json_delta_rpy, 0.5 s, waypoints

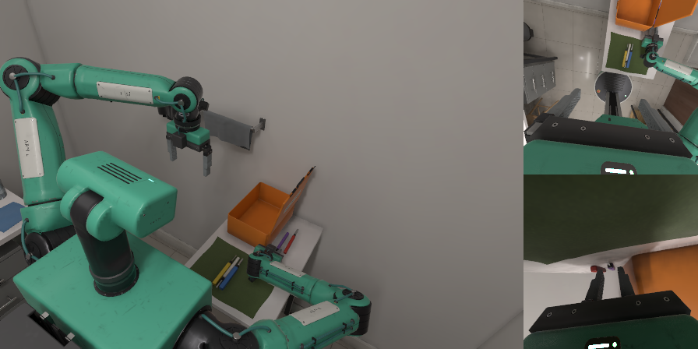R 665 -105 28, 86 1 -51, -1 100 0, 26. L 408 114 530, 0 0 -100, 0 -100 0, 110. Base. Camera -138 -368 1063, 72 33 -61, 49 -87 10

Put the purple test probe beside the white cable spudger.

{"right": {"position": {"x": 17.2, "y": 1.1, "z": -8.5}, "rotation": {"roll": -0.3, "pitch": 0.7, "yaw": 0.0}}, "left": {"position": {"x": -0.3, "y": -0.4, "z": 0.1}, "rotation": {"roll": 0.0, "pitch": -0.1, "yaw": 0.0}}, "base": {"forward": 0.0, "left": -0.1, "turn_left": 0.0}}
